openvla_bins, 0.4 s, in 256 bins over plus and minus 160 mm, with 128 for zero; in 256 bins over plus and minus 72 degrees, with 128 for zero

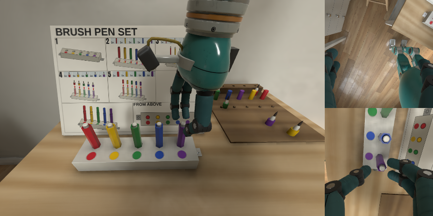R 44 25 232, -7 77 63, -18 -63 75, 26, tips 0 -21 145, 12 21 146, -12 22 146. L -410 -86 -121, 1 80 60, 91 -25 33, 126, tips 0 75 145, 12 -74 147, -12 -74 147. Base. Head -24 37. Camera 277, 0 -80 -60

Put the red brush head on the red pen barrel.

139 105 119 128 128 128 50 128 128 128 128 127 128 128 128 128 128 128 128 128 128 128 255 128 128 128 128 128 128 128 128 128 128 128 128 128 128
